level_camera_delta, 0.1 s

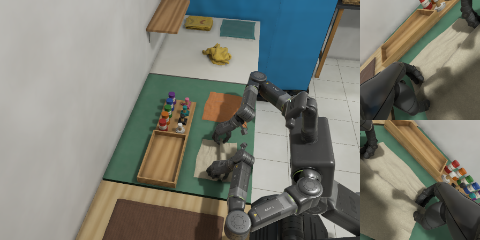R 210 1295 1124, 0 100 0, -100 0 1, 13, tips 15 36 123, 23 61 125, 6 66 124, -10 43 56, -22 42 51. L 176 1311 919, 0 100 1, 94 0 -35, 46, tips 15 -17 124, 24 -77 125, 6 -77 125, -10 -40 66, -21 -39 60. Base. Camera 1327, -1 71 71, 100 1 0

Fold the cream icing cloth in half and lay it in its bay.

R497502500500500500503t500498501i500500500m500500500r500499504l501499503 L500501500500500500501t500500500i500500500m500499500r500500500l500500500 B500500500
